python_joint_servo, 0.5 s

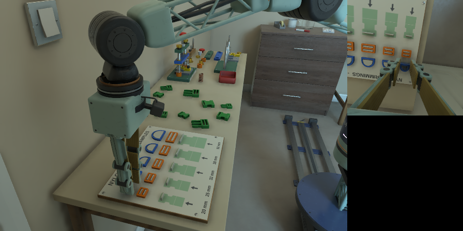R joints -42 68 36 0 77 42, 837 727 48, 0 0 -100, 0 100 0, 28. Torso joints 20. Camera 605 1148 484, 24 -84 -48, -96 -28 1
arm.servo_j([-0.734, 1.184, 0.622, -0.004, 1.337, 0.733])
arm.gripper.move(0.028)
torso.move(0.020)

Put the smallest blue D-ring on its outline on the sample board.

arm.servo_j([-0.734, 1.191, 0.634, -0.004, 1.318, 0.733])
arm.gripper.move(0.023)
